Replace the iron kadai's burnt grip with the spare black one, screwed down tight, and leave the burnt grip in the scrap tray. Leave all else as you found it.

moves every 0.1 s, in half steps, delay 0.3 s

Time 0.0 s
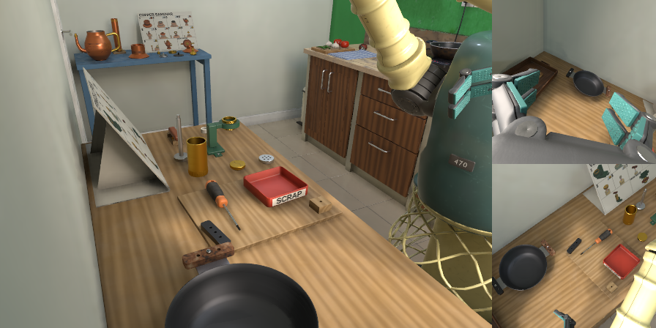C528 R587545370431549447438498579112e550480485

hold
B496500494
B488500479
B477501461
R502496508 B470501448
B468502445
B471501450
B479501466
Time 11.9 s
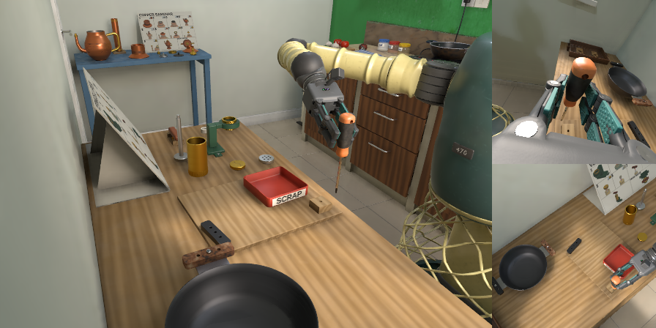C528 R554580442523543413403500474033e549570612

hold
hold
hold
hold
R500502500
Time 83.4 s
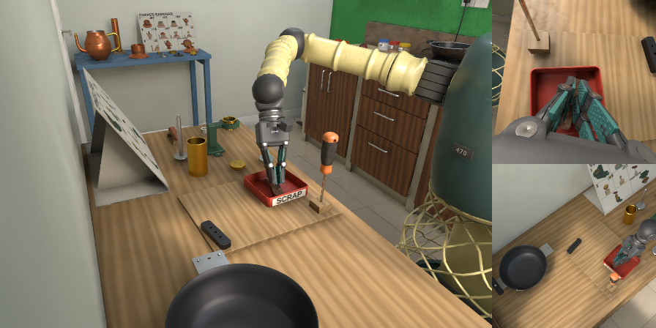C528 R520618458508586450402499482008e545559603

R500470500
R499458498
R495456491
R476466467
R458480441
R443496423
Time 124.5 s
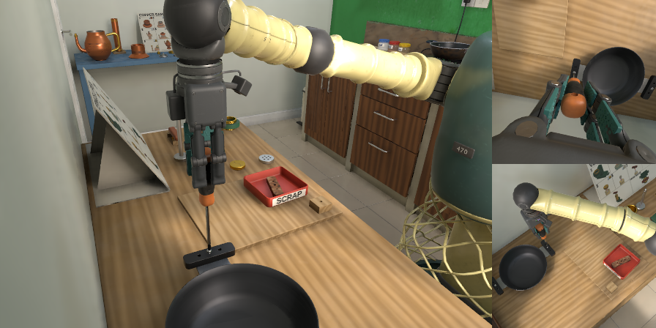C528 R484570380500600499534499406031e540544482

R504504501501584502500e500504500
R504504501501594502500
R499504498502596499500
R499504498502596499500
R501504502500596500500
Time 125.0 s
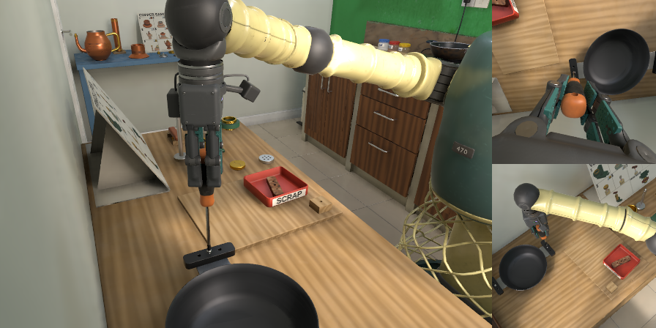C528 R484570380500600499499499400031e540544483

R502504501501596502500
R501504502500596500500
R499504496502596499500
R499504496502596499500
R501504498501596502500
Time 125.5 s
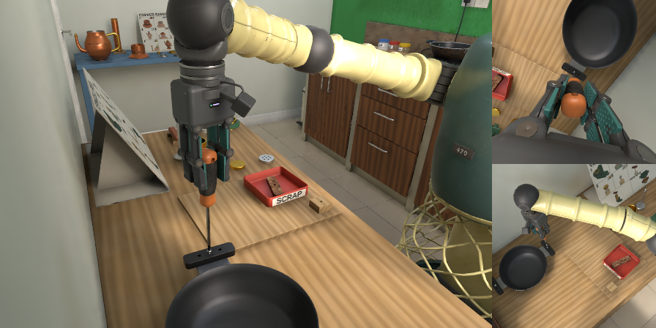C528 R484570380499600499417499444031e540543483

R501504498501596502500e499508502
R498504501500596500500
R498504499500594500500
R500504500501594502500
R500504500501596502500
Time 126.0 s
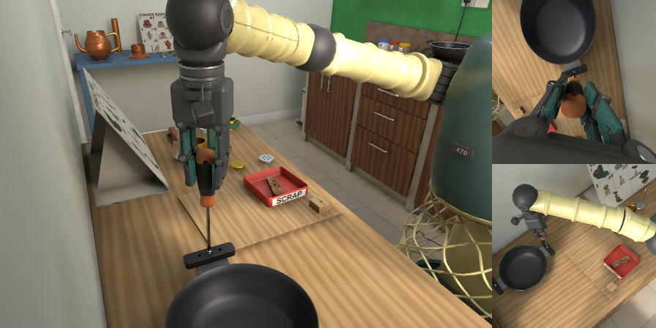C528 R484570379500600500404499528031e541542481

R500504500501596502500
R500504500501596502500
R499504498502596501500
R499504498502596501500
R498504499502596501500
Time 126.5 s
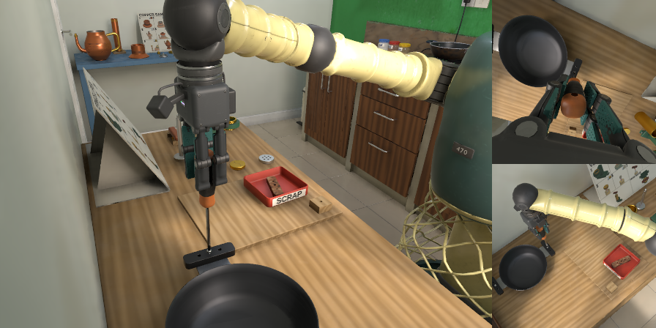C528 R484570379500600500459501591031e541542482

R499504502501596502500
R501504502501596502500
R501504504501594502500
R498504501502594499500
R498504501502592499500
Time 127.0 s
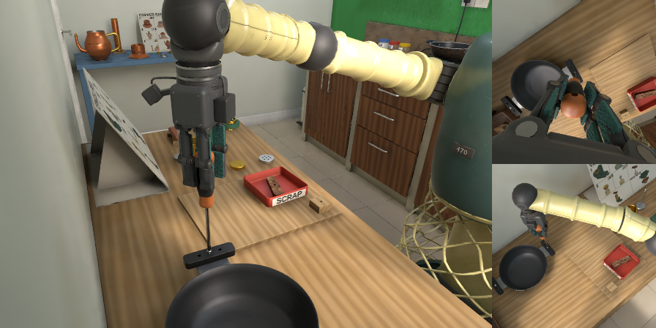C528 R484570379500600500545500590031e541541481

R500504500502574499500
R502504501501550502500
R501504502500526500500
hold
R500504500502504499500
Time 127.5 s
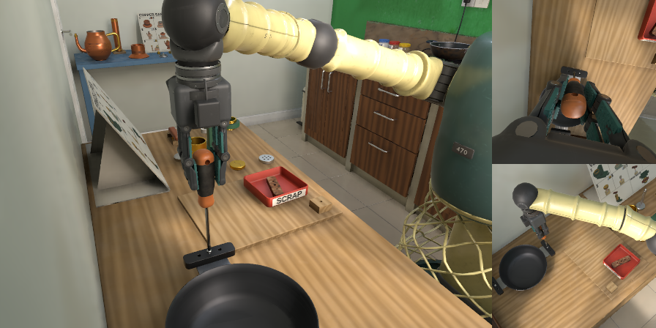C528 R484570379500600500595500530031e542539482

R502504499
hold
hold
R499498498
R501494498502496499500
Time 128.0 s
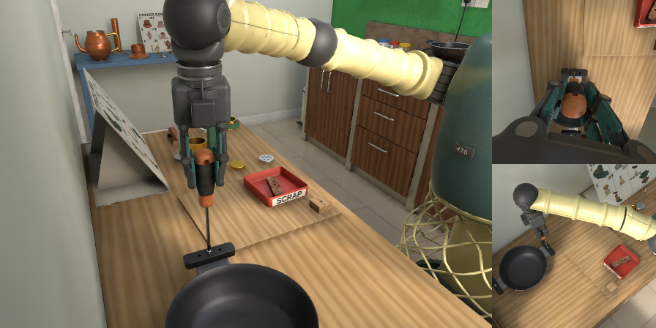C528 R484570380500600500598500518031e541539482

R502494499500484500500
R502494499500466500500
R500498500499438498500
R502500499499416498500
R500500500499408498500
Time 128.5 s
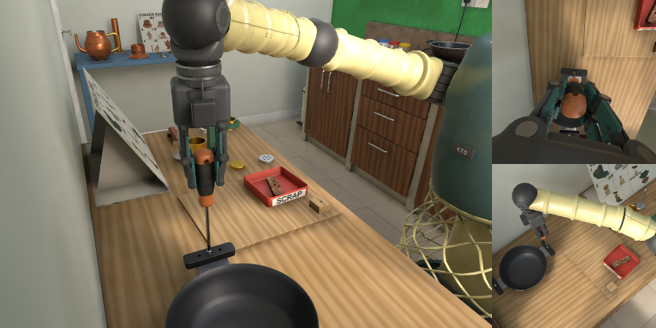C528 R484570379500600500597500523031e542539482

R501498502499406498500
R501500496501406498500
R503500495502406499500
R504498499500406500500e498510501
R502498501499406498500
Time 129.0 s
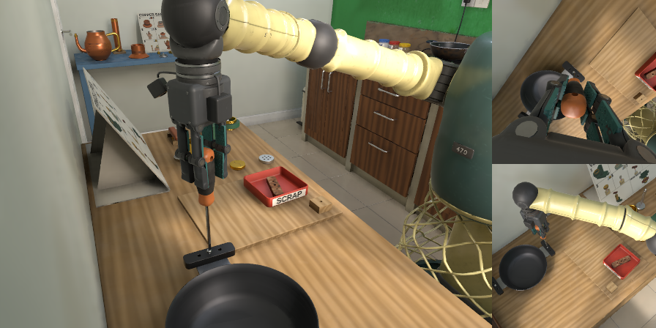C528 R484570380501600500556500583031e542539482

R501500502499406498500
R502500499499406498500
R502500499499406498500
R501498502499406498500
R502500501500406500500
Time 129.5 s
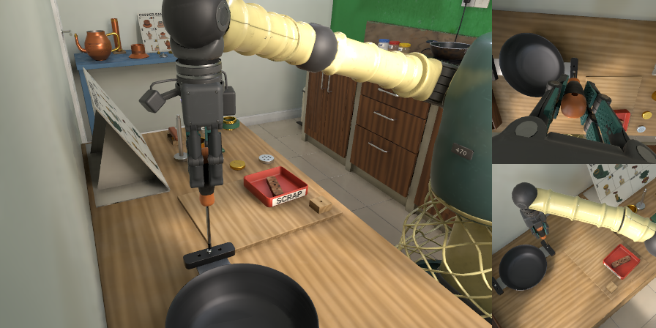C528 R484570379500600500472500596031e542541481

R504498501500406500500
R500498500501406498500
R500498500501404498500
R501500502499404498500
R502498501500406500500
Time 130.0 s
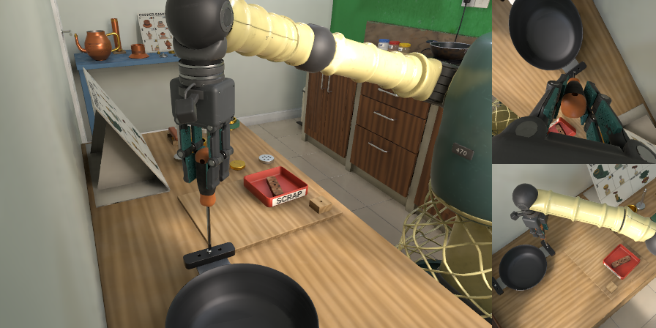C528 R485570380500600500408500540031e541542482

R502498501500406500500
R499500498501406498500
R498500501501406498500
R499500502499406498500
R501498502500406500500
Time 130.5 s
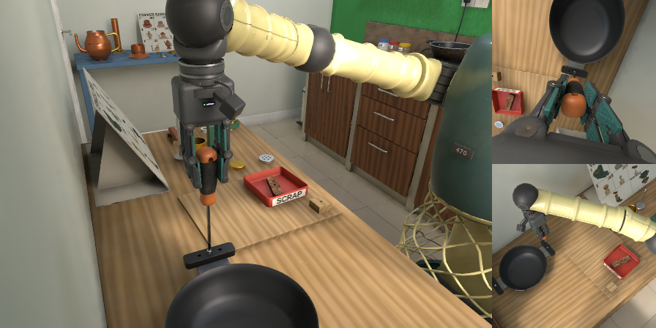C528 R485570380499600500411499454031e541542482

R502498501500406500500
R499498498501404498500
R498500499501408498500
R502500499500428500500e496508501
R500502500500452500500
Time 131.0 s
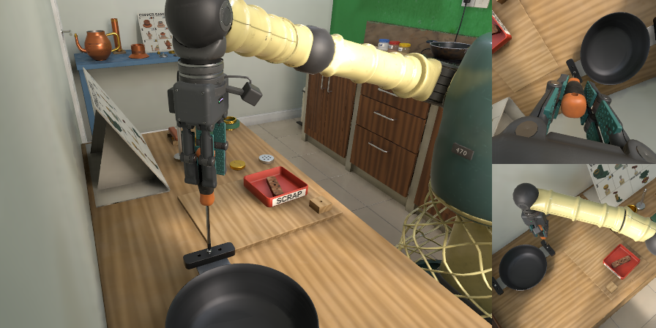C528 R484570380499600500478500402031e540543482

R498504501
R502508499500502500500
R501506502500522500500
R501504502500538500500
R501504502500562500500
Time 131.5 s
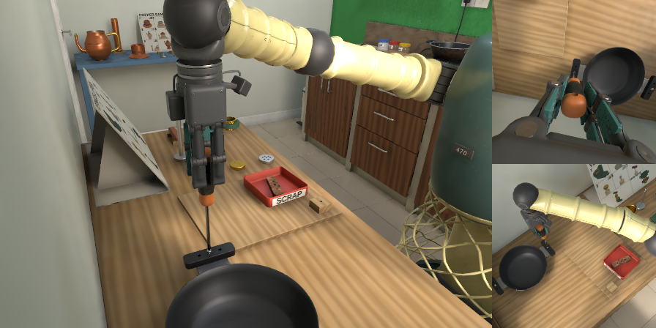C528 R484570380500600500534500406031e540544481

R501504498502582501500
R501504502500592500500
R501504502500596500500
R501504502500596500500
R499504498502596499500
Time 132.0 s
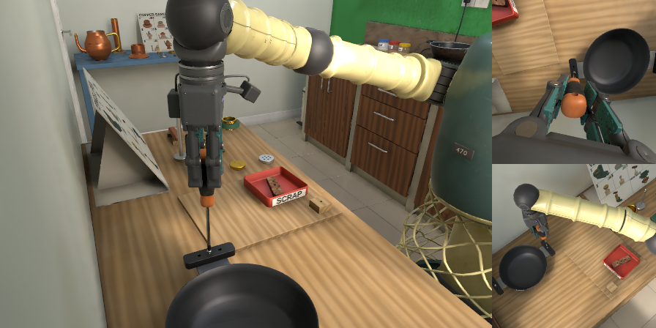C528 R484570380499600499499499400031e540544482

R503504497502596501500
R503504497502596501500
R500504500500594500500
R498504501499594498500e499506496
R500504500500596500500
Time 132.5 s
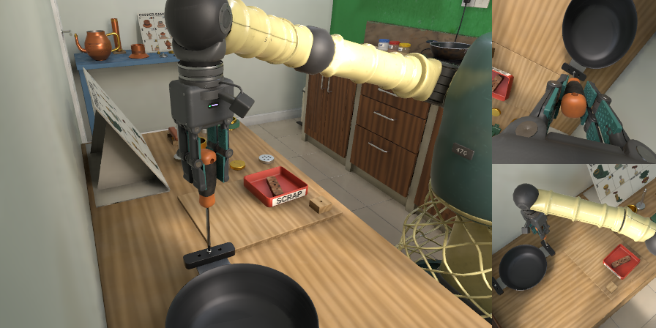C528 R484570380499600500417499444031e540543482

R504504499501596502500
R502504499501596502500
R500504500500596500500
R498504499500596500500
R498504499500596500500
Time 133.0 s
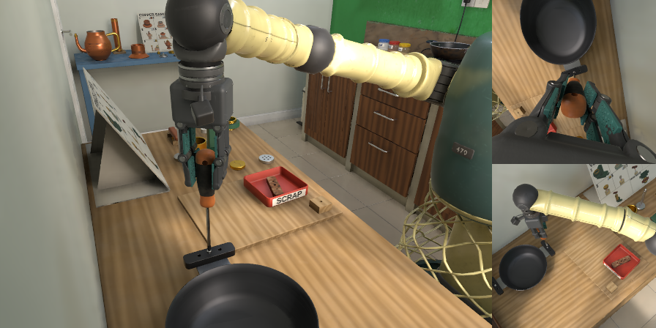C528 R484570379500600500402500519031e540542482

R499504498501596502500
R500504500501594502500
R500504500501594502500
R496504501500596500500
R497504503500596500500
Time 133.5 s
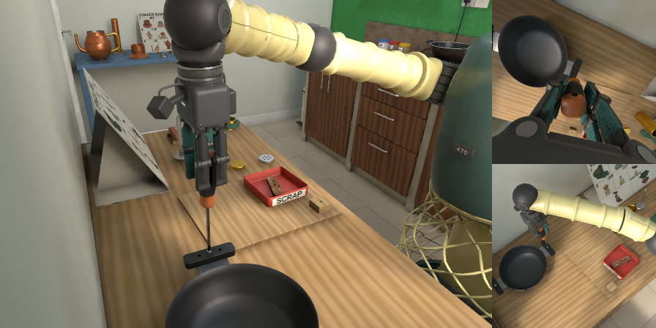C528 R484570379500600500460500592031e541541482

R499504498502596501500
R500504500502596501500
R500504500502596501500e502504499
R501504504501596502500
R499504504500592500500
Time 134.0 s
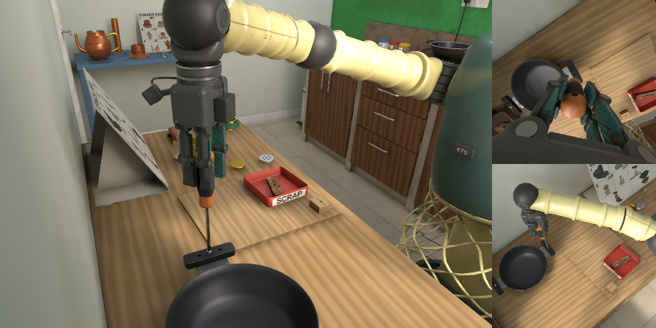C528 R484570379500600499544501590031e541540482

R500504500502572499500
R500504500502550499500
R499504498502526499500
R502504501500510500500
hold
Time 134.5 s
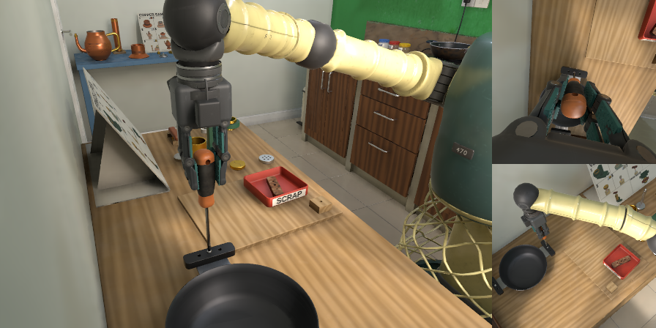C528 R484571380500600499595500530031e541540482

hold
R499498498
R498494499501498498500
R498494501499484498500
R502494499500464500500
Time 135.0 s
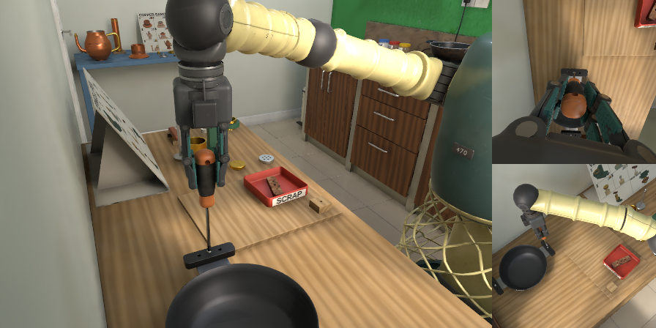C528 R484571380499600499598501519031e541539483

R502498499500438500500
R504500499500418500500
R500500500499408498500
R499498498501406498500
R501500496501406498500
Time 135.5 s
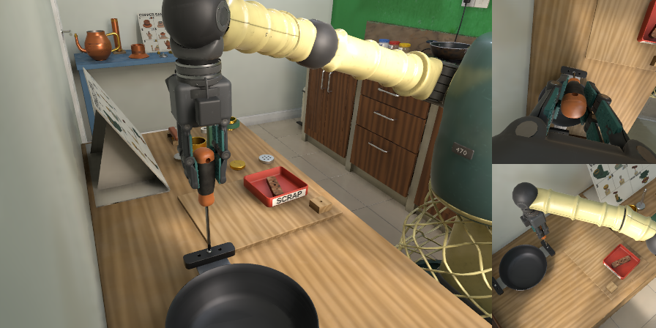C528 R484570379500600500590500544031e542539481

R506500498500406500500
R501498502499406498500
R502498501499406498500
R501502498499406498500
R504500499500406500500
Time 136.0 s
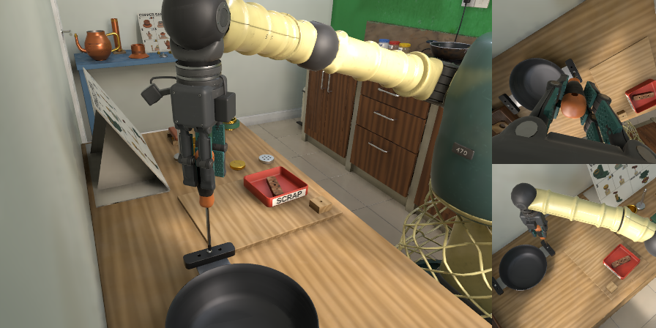C528 R484570379500600501525500597031e542540481

R501498502499406498500
R501498502499406498500
R501500502499406498500
R502500499502404499500e499510498
R502498499502404499500
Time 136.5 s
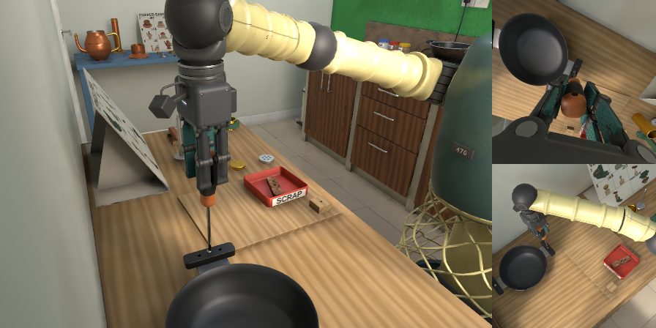C528 R484570379500600500441500581031e541541481

R501498502499406498500
R501498502499406498500
R499498502499406498500
R503500497502406499500
R502500499502406499500
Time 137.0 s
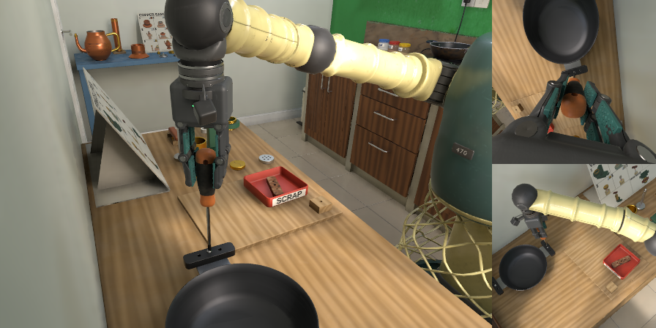C528 R484570379500600500400500505031e541542482

R499498504499406498500
R499498504499406498500
R498500501499404498500
R503500497502404499500
R501498498502406499500
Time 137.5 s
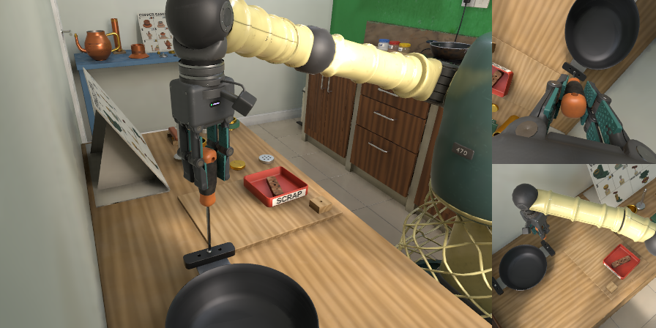C528 R484570380500600500432500427031e540543482

R501498502500410500500
R498500501499428498500
R498502501499452498500
R500504500
R500506500500502500500
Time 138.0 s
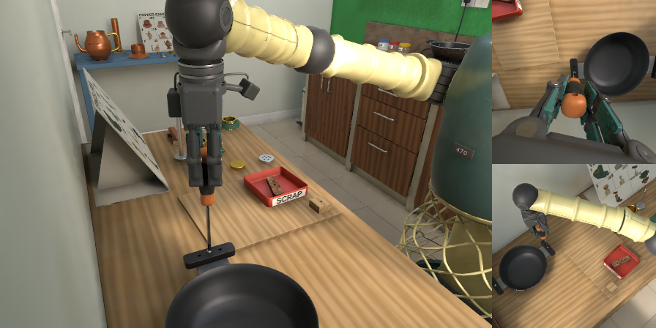C528 R484570380499600500513500401031e540543482

R501506502500520500500
R501506502500536500500
R501504498502562501500e501508496
R501504498502584501500
R500504500500594500500
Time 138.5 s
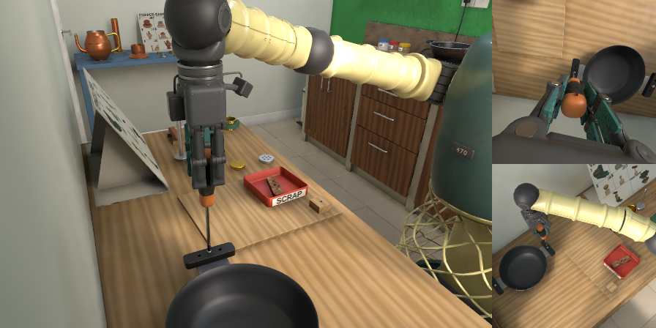C528 R484570380500600499530499405031e540544483

R501504504498596501500
R500504500500596500500
R499504498502596499500
R503504495502596501500
R504504499501596502500
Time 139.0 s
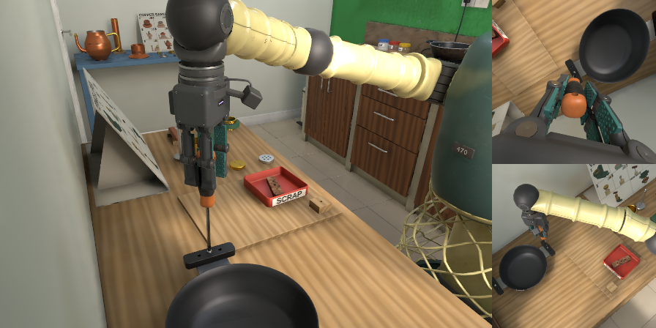C528 R484571380499600499457499410031e539544483

R500504500500596500500
R499504498500596500500
R500504500500596500500
R502504499501592502500
R500504500500574500500
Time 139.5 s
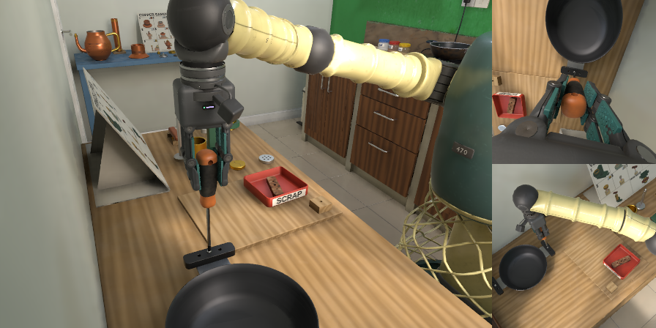C528 R484571380499600500403499476031e540543482

R500504500500550500500
R500504500500526500500
hold
hold
hold
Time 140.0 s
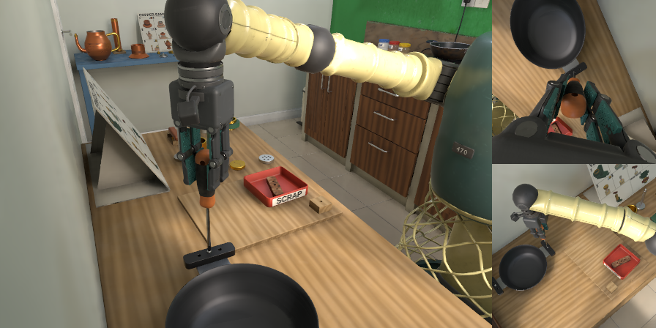C528 R484571379500600500411500546031e541542482

R499504496502518499500
R500504500500538500500
R501504498501564502500
R499504498501584502500
R501504498501594502500
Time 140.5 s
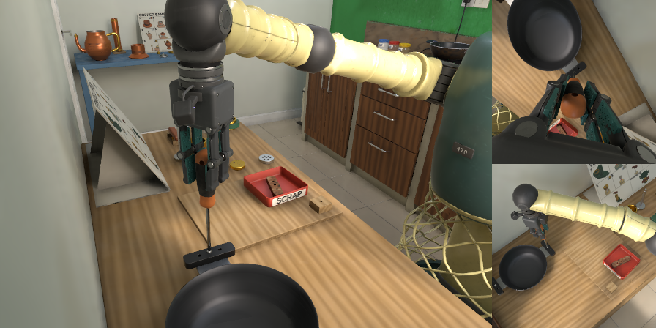C528 R484571379500600500415500553031e541542481

R499504498501596502500
R496504501500598500500
R496504501500598500500e501504498
R501504502501598502500
R501504502501598502500
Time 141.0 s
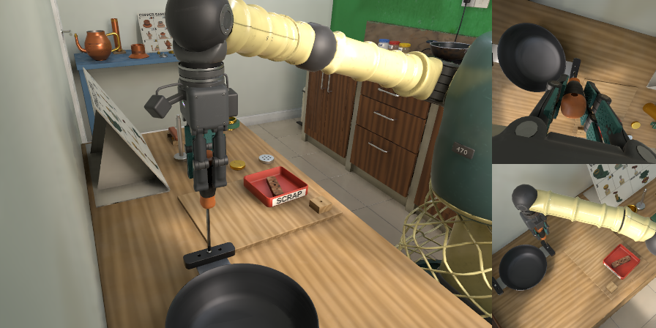C528 R484571379500600500473500596031e541541481

R499504498502598501500
R501504498502596501500
R501504498502596501500
R499504502500594500500
R499504502500574500500
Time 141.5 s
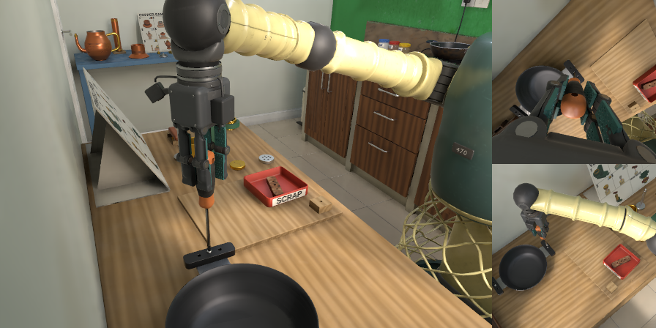C528 R484571379500600499559501581031e541540482

R501504502500550500500
R502504501500526500500
R500504500
hold
hold
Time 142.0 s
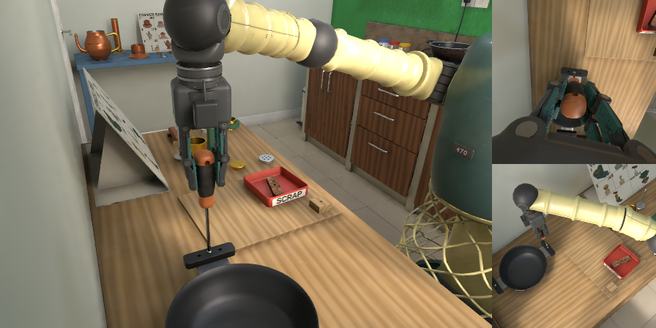C528 R484571380500600500597500522031e542539482

R502498499
R501494496502498499500
R501494496502484499500
R502496499500464500500
R500498500499438498500
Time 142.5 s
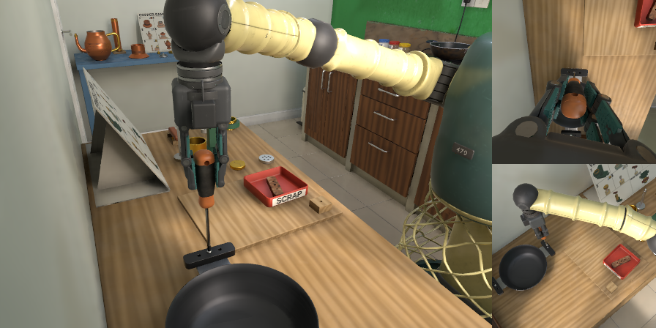C528 R484571380500600500598500518031e542539482

R501498502499418498500
R501500498499408498500
R504498499500406500500
R501498502499406498500e497510497
R501500502499406498500
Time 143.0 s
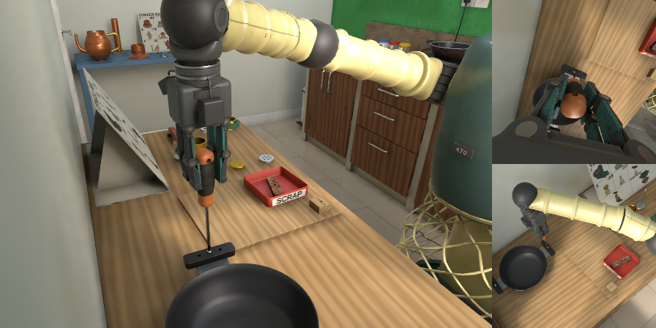C528 R484570379500600500582500558031e542539481

R500500500499406498500
R504500499500406500500
R504498499500406500500
R503500497502406499500
R499500498501404498500
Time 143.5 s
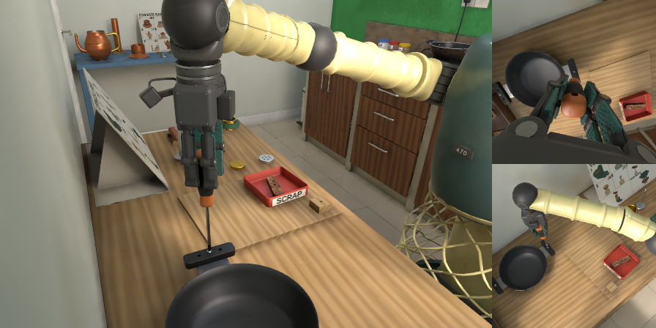C528 R484570379501600500516500599031e541541481

R501500502499404498500
R501498502499406498500
R501498504499406498500
R502498501499406498500
R502500501500406500500
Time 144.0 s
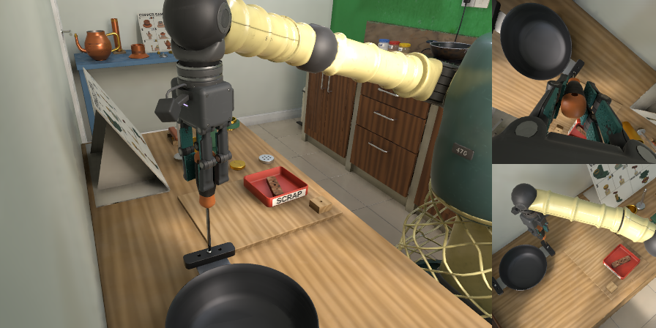C528 R484570379500600500434500575031e541542481

R502498501500406500500
R499498498501406498500
R498498501501406498500
R499500502499406498500
R501500502500404500500
